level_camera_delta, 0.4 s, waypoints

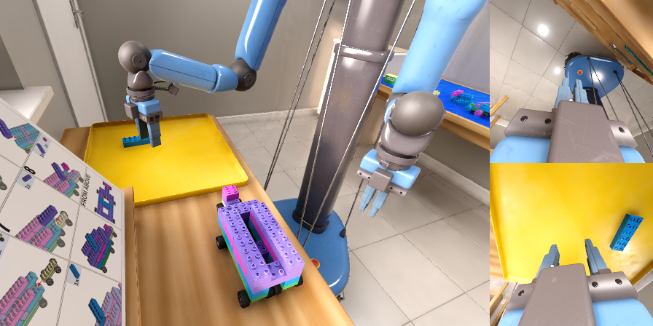R -253 381 648, 1 100 0, -75 1 66, 52. L 305 378 403, 0 100 0, -73 0 69, 12. Base. Camera 472, 4 57 82, 100 -7 0

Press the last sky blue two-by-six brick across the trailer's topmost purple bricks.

R416533610501544501500 L500500500 B500500500
